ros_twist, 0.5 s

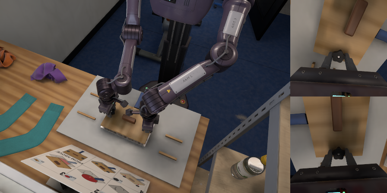R 561 -135 73, 0 1 -100, 100 5 0, 37. L 559 66 73, -1 0 -100, -96 -28 1, 37. Base. Camera 902 170 910, -50 -19 -84, -40 92 3

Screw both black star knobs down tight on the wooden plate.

right_twist: {linear: {x: 0.001, y: -0.001, z: 0.000}, angular: {x: 0.00, y: 0.00, z: 0.00}}
right_gripper: {position: 0.053}
left_twist: {linear: {x: 0.000, y: 0.001, z: 0.000}, angular: {x: 0.00, y: 0.00, z: 0.01}}
left_gripper: {position: 0.055}
cmd_vel: {linear: {x: 0.000, y: 0.000}, angular: {z: 0.000}}
